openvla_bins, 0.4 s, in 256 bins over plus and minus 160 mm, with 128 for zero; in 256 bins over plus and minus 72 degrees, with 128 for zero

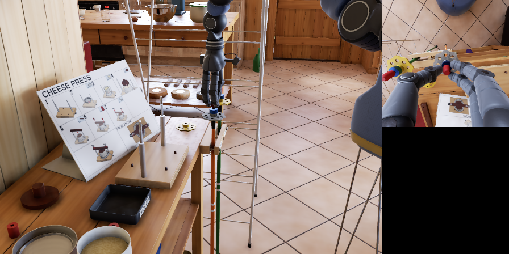R 81 -95 1370, 2 91 41, -38 38 -84, 14, tips 0 -18 176, 15 20 178, -15 18 178. Base. Camera 630, -1 -91 -40

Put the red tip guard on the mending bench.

128 128 128 128 128 128 13 128 128 128 128 124 128 128 128 128 128 128 128
